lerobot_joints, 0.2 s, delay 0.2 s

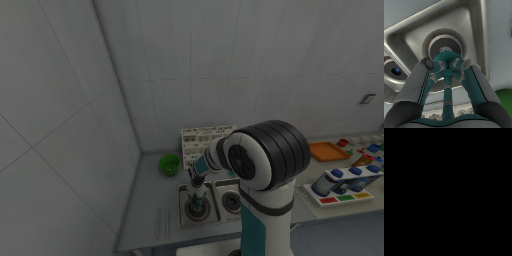R joints -17 12 138 1 30 1, 395 105 905, 0 1 -100, 96 27 0, 16, tips 0 -16 146, 15 -5 146, 9 13 146, -10 13 146, -15 -5 147. Torso joints 684. Base. Camera 28 176 1648, 82 -10 -57, -13 -99 0
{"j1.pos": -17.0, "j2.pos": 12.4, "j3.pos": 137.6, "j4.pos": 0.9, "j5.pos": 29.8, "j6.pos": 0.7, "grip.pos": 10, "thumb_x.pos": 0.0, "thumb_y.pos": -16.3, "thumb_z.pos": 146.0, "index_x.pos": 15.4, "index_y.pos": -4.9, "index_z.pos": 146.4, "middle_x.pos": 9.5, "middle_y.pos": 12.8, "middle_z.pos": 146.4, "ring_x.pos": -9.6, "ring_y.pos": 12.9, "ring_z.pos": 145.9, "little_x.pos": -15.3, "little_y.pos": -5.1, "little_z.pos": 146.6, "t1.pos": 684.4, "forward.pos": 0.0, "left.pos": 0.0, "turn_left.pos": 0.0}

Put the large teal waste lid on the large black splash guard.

{"j1.pos": -15.5, "j2.pos": 23.6, "j3.pos": 136.5, "j4.pos": -0.1, "j5.pos": 19.9, "j6.pos": 0.6, "grip.pos": 1, "thumb_x.pos": 0.0, "thumb_y.pos": -8.8, "thumb_z.pos": 141.7, "index_x.pos": 4.3, "index_y.pos": -0.9, "index_z.pos": 140.0, "middle_x.pos": 2.5, "middle_y.pos": 2.8, "middle_z.pos": 140.4, "ring_x.pos": -2.6, "ring_y.pos": 3.8, "ring_z.pos": 140.8, "little_x.pos": -2.3, "little_y.pos": -0.2, "little_z.pos": 139.6, "t1.pos": 684.4, "forward.pos": 0.0, "left.pos": 0.1, "turn_left.pos": 0.0}
